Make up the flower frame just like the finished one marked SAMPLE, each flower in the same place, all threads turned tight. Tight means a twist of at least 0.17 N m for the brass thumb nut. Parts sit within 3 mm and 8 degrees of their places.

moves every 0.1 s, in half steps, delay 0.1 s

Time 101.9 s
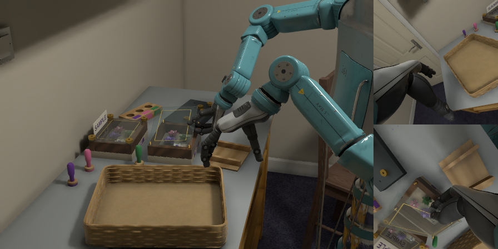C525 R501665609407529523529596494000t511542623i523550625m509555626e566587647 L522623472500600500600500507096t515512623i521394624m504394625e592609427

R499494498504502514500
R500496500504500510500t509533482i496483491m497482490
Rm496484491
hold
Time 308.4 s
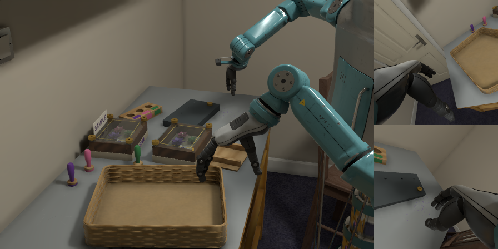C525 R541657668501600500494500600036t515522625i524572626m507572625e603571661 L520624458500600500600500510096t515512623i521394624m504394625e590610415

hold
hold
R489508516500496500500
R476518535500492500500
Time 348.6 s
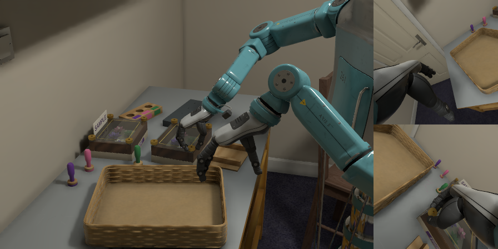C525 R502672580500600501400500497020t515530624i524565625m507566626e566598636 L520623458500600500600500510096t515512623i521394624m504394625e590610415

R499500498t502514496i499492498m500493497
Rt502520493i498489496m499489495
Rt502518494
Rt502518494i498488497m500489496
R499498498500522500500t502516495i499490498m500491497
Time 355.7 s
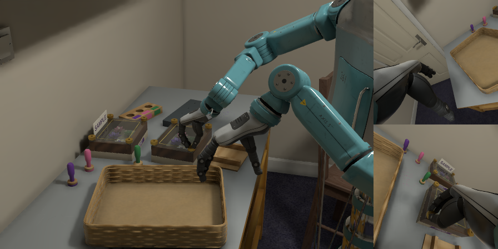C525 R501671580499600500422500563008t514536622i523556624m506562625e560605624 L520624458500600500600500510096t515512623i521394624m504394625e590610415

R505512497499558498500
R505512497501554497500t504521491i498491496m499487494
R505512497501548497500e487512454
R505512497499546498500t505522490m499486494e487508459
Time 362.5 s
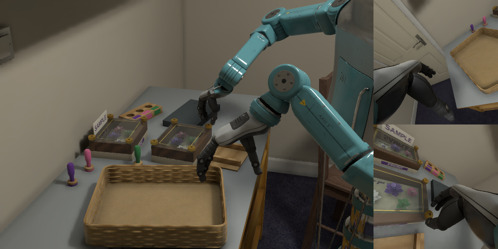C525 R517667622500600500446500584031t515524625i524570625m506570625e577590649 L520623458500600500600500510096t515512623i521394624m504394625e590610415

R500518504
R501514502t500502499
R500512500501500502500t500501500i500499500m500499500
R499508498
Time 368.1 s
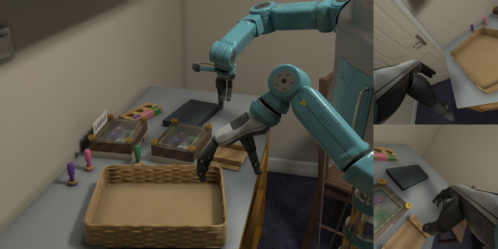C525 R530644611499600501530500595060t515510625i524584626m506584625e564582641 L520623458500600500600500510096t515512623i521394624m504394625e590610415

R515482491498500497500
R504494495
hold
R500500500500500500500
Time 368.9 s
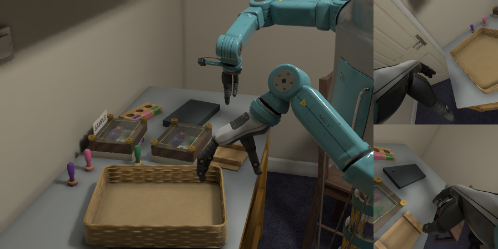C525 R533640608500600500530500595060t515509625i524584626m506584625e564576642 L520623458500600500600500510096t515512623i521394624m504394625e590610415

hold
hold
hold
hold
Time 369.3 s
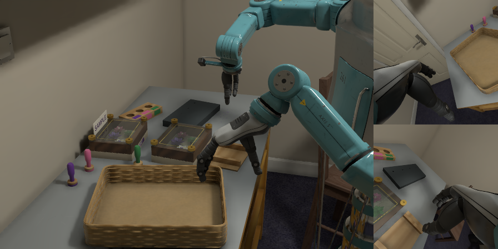C525 R533640608500600500530500595060t515509625i524584626m506584625e564576642 L520623458500600500600500510096t515512623i521394624m504394625e590610415

done
